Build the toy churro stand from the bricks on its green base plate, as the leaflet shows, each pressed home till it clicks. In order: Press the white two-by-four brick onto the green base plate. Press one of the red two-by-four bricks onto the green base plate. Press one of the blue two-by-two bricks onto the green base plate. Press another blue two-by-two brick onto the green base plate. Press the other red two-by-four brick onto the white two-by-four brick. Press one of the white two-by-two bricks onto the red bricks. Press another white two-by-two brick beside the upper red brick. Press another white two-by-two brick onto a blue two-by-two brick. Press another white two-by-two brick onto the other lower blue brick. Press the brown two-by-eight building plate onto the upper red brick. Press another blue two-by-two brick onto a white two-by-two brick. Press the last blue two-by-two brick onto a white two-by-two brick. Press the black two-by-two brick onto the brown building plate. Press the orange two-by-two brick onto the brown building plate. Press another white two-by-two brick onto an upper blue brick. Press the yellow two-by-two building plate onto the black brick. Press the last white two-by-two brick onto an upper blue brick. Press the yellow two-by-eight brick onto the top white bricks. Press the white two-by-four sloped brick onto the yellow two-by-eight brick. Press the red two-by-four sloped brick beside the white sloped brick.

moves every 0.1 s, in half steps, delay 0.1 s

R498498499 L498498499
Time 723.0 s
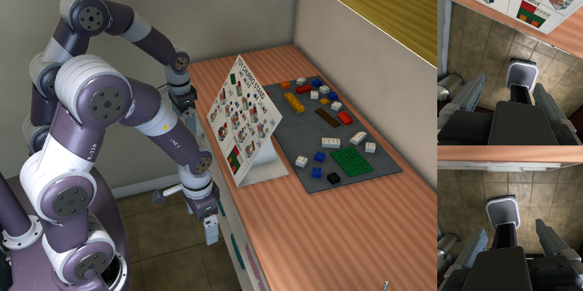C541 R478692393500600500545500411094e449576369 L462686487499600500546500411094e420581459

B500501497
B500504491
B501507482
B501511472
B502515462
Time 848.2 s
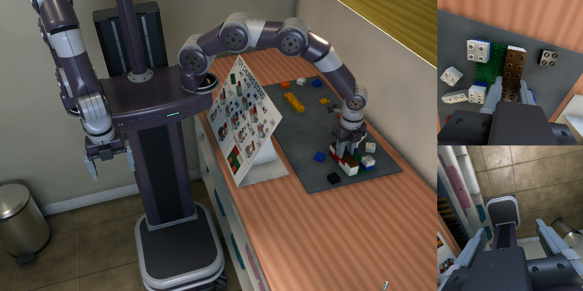C541 R415691443500600500404500473094e396576477 L595730494500600500406500467031e545626507

L500500498500504500500
L502500502
hold
L498500504500498500500
L496500504
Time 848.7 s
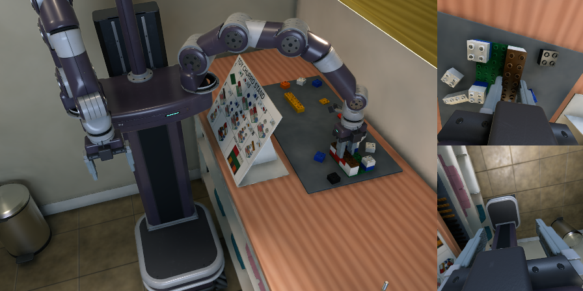C541 R415692443500600500404500473094e396576477 L595730494500600500405500469031e545627507

hold
L496502502
L496510500
L496516500
L496524500
L496530500
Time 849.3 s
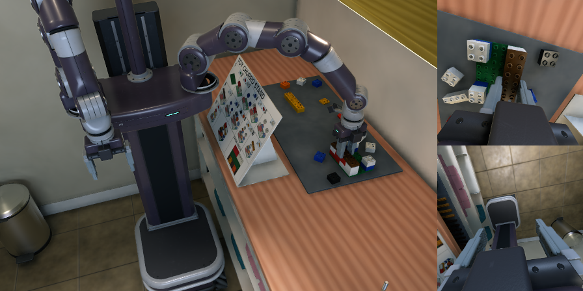C541 R414691444500600500404500473094e396576476 L595730494500600500405500468031e546627507

L496532500
L496530500
L496520500
L496510500
L496508500
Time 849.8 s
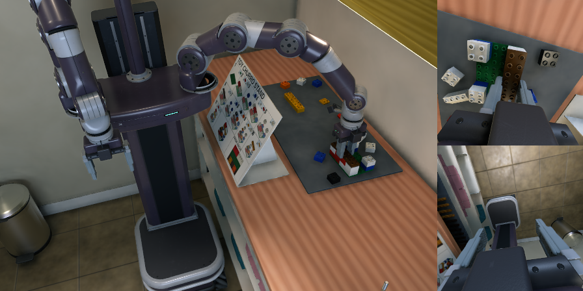C541 R414692444500600500404500473094e396576476 L595730494501600501405501468031e546627507

hold
hold
L496502500
L498496500
L496498500
L496500498500498500500
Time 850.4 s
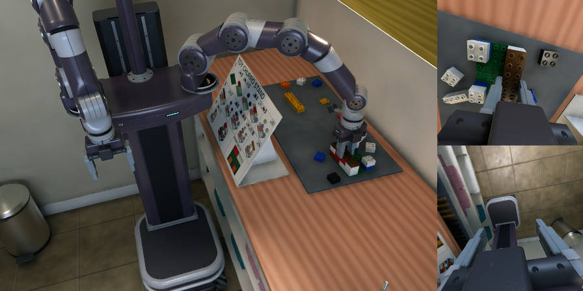C541 R415692443500600500404500473094e396576477 L595730494500600500405500468031e545626507

L498500498
L500500498
L502500502500502500500
L502500504500504500500
L500500506
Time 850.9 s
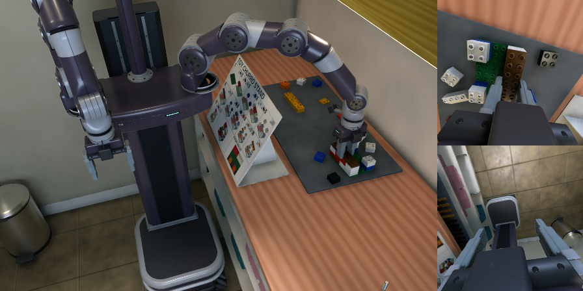C541 R415692443500600500404500473094e396576477 L596730494500600500406500467031e545627507

L496500506
L494500504500498500500
L492500502
L494502500
L496504498
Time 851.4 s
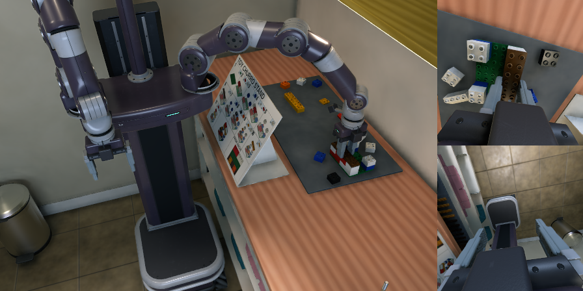C541 R415692443500600500404500473094e396576477 L596730494500600500405500468031e545626507

L496510498
L496518500
L496526500
L496534500
hold
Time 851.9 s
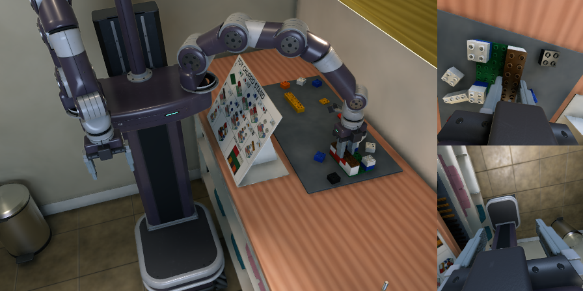C541 R414692444500600500404500473094e396576476 L596731494500600500405501467031e546627507

L496532500
L496522500
L496510498
L496506498
hold
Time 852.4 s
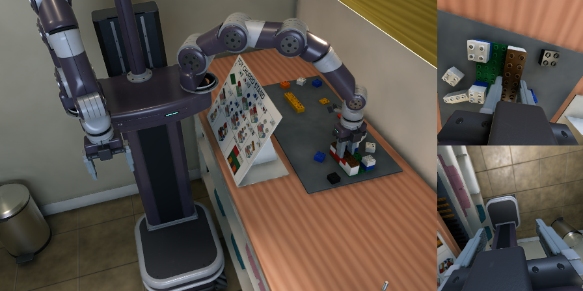C541 R414692444500600500404500473094e396576476 L596731494501600500405501467031e545627507

hold
hold
hold
L498500500
L498496500
L498498498
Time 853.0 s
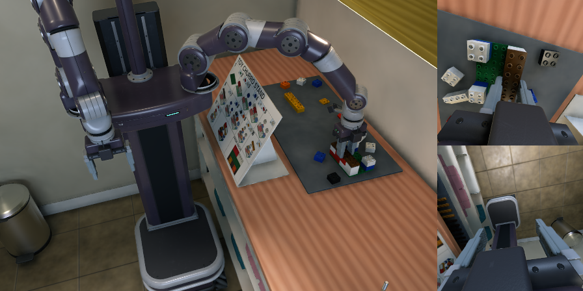C541 R415692444500600500404500473094e396576477 L596730494500600500405500467031e545627507

L498500496500498500500
L498500498
L500500502
L500500506500502500500
L500500508500504500500
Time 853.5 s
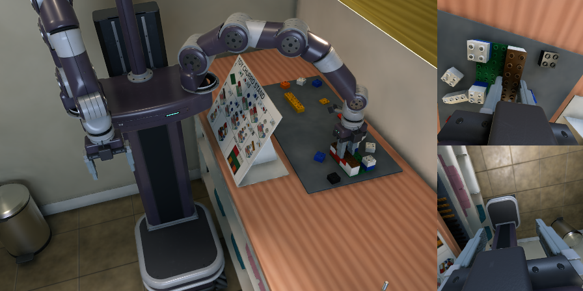C541 R415692443500600500404500473094e396576477 L596731494500600500406500467031e545627507

L496500506
L492500504
L492500500500498500500
L492500498
L496500498
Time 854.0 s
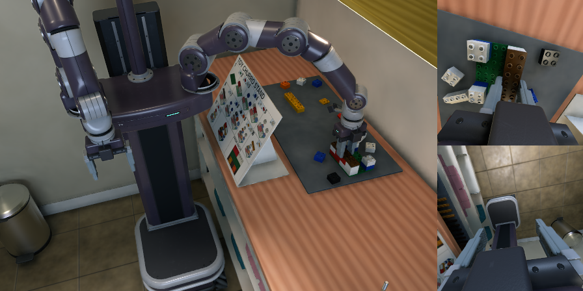C541 R415692443500600500404500473094e396576477 L596731494500600500405500467031e545626507

L498504500
L500510500
L500520500
L500528500
L500536500
